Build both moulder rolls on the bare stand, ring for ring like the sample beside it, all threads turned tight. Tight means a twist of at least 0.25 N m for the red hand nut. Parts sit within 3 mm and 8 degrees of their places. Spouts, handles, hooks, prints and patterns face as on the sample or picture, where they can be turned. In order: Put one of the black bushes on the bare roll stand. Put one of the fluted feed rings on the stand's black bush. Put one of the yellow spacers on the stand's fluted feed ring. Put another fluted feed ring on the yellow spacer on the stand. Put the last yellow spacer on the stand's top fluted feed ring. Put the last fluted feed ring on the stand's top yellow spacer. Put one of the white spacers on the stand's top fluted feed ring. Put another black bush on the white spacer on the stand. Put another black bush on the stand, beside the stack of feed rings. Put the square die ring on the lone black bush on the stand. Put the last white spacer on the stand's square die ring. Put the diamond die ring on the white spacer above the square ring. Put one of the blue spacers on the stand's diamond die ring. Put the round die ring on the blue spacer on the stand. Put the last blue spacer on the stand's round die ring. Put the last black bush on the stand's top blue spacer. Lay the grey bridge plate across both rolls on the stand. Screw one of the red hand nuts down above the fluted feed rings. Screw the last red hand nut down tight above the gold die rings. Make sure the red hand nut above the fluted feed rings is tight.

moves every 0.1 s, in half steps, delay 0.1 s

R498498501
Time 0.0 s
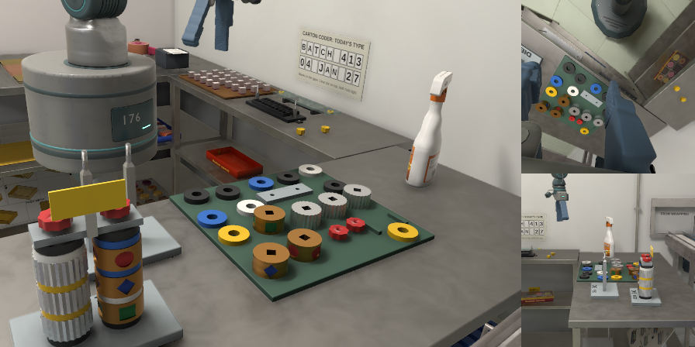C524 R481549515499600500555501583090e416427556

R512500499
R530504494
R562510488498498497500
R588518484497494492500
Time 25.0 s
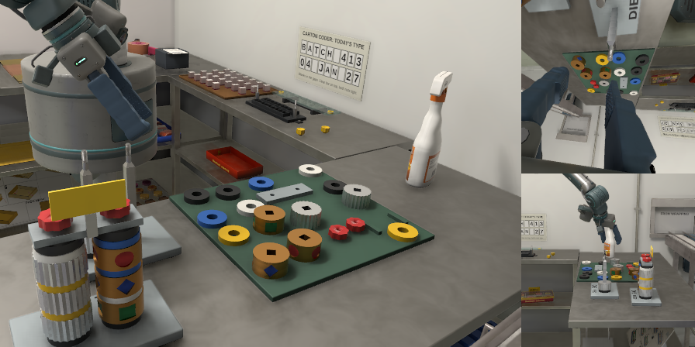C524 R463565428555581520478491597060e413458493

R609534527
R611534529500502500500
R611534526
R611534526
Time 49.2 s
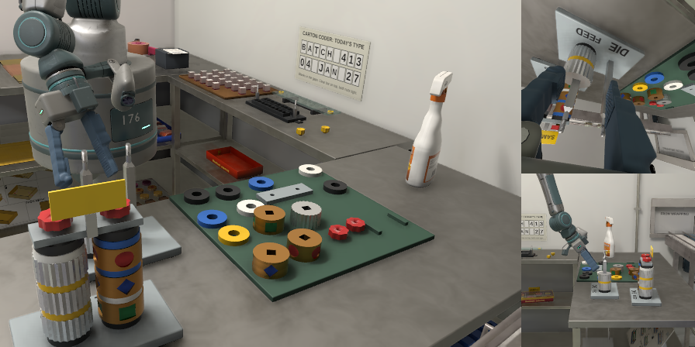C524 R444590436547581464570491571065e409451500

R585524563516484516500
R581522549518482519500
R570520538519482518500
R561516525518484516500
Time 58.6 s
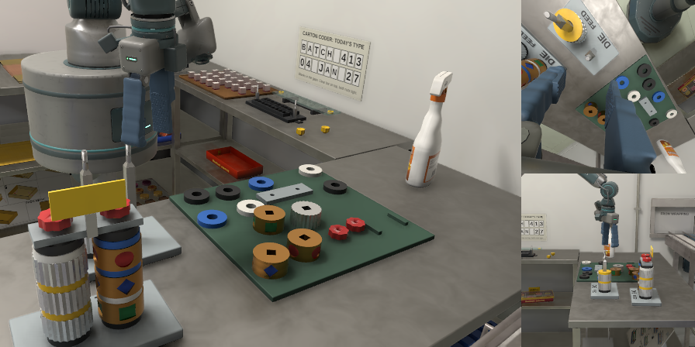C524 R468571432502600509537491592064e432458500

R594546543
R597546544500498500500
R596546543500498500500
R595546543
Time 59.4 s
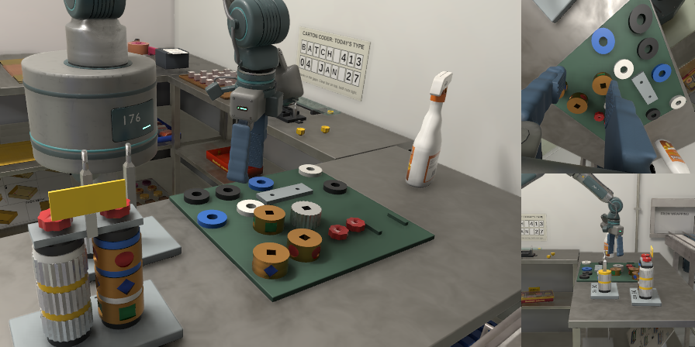C524 R509592449502600509533491594064e455473502

R594550544501498497500
R590548541501498497500
R576544534
R560538525
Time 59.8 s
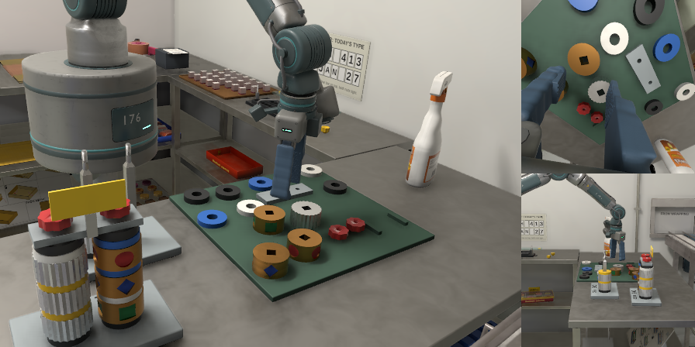C524 R527603457502599510532490594064e466485505

R535526516
R517516510
R506504504
R501500502
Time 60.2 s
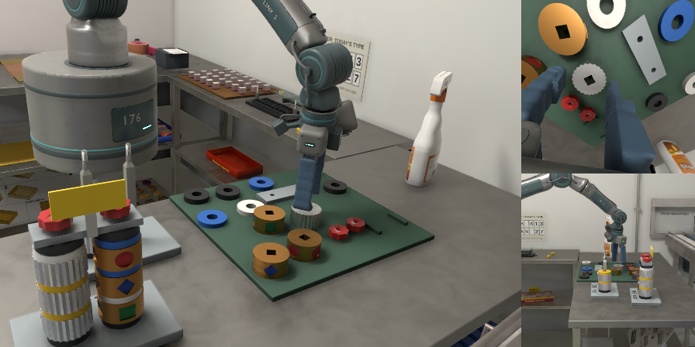C524 R532607459503599510532490594064e470490505

hold
hold
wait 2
R496498501
hold
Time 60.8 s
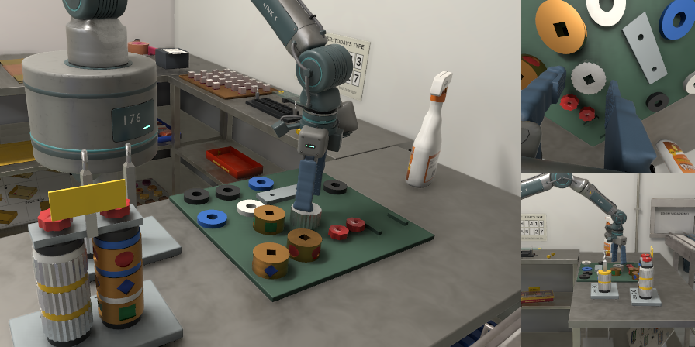C524 R532607459503599510532490594064e470490505

hold
hold
R498516501
R498534501
R496540501
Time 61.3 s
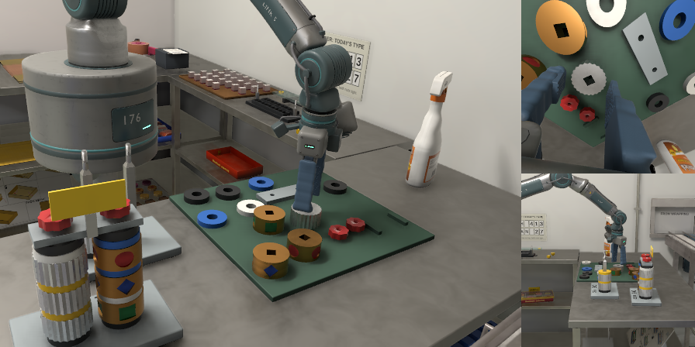C524 R532609459503599510532490594064e470492505

R499528503
R499514503
R499506503
hold
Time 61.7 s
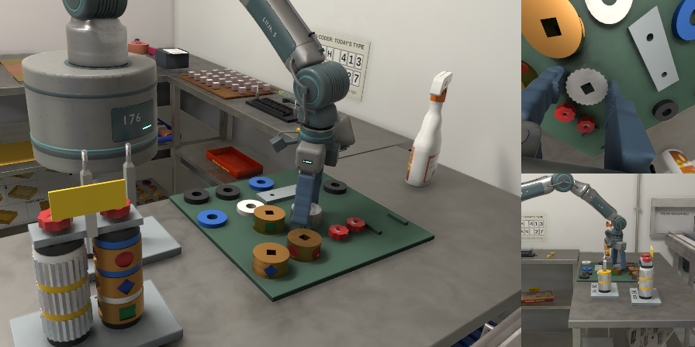C524 R532615459503599510532490594064e471495504

hold
R498496501498500501480
hold
hold
hold
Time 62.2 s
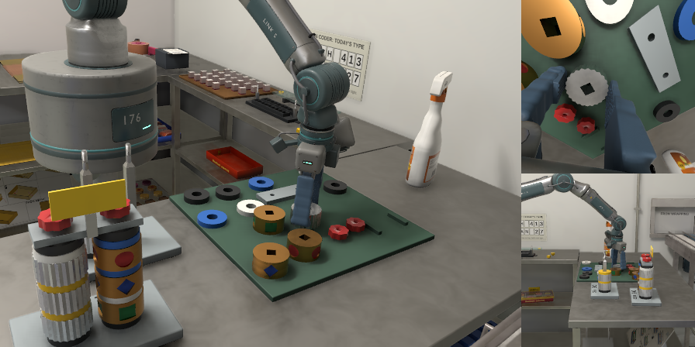C524 R532615459502600509532490594060e471495504

hold
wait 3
R497476503
R494454500
R476424492499498498500
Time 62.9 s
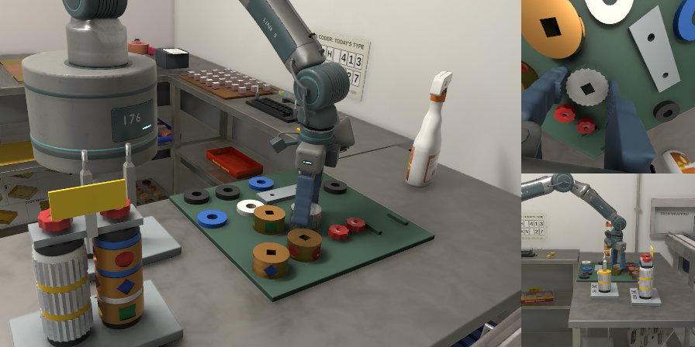C524 R532613459503600509532490594060e470492505

R453410484500496500500
R427412473500492500500
R410426466501490502500
R401436464501488502500
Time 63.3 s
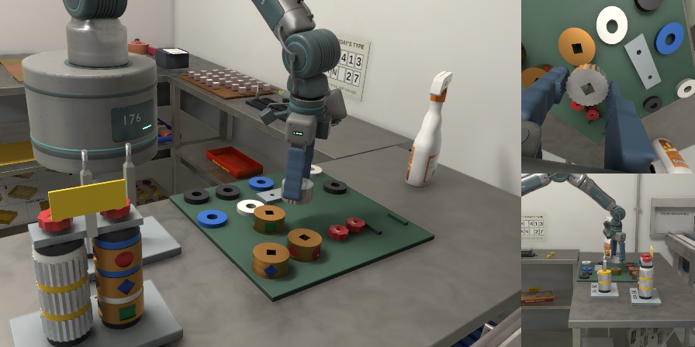C524 R521597455503600509528490596060e461478504

R402436462499488503500
R402436463498488501500
R401436463498490501500
R401436465501490502500
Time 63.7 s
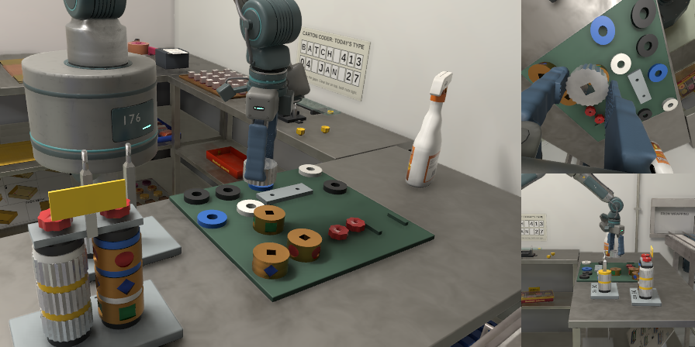C524 R501586447502600509520490597060e448466503

R402438465501488502500
R401440464499488502500
R400442463498490502500
R399444463498492502500
